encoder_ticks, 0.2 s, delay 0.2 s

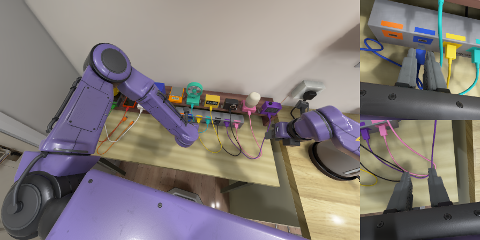R joints 123 76 54 130 57 83 24, 450 -272 185, 30 4 -95, 12 -99 0, 28. L joints 108 9 39 115 17 78 115, 499 79 58, 71 9 -69, 12 -99 0, 16. Torso joints 826. Base. Head 16 57. Camera 117 19 679, 52 15 -84, 28 -96 0
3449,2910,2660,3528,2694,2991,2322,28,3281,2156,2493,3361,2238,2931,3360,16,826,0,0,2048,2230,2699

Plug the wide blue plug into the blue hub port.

3449,2909,2660,3527,2694,2991,2322,28,3277,2164,2494,3338,2245,2909,3347,1,826,0,0,2048,2230,2699
